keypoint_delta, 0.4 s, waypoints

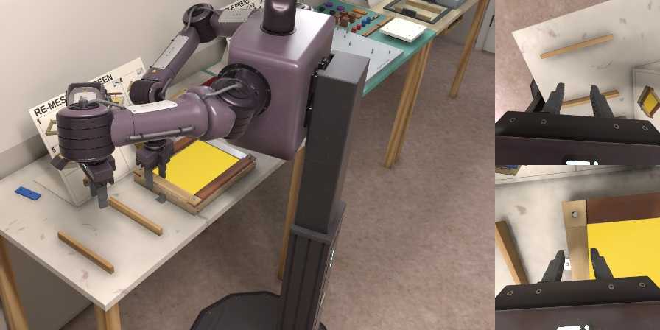R -196 1084 1327, 0 100 0, 59 0 81, 42. L -305 964 1097, 0 100 0, -56 0 83, 42. Base. Camera 1131, 4 61 79, 100 -7 0

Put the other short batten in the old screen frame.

R500484500500499500500499500 L500500500500500500500499500 B500500500
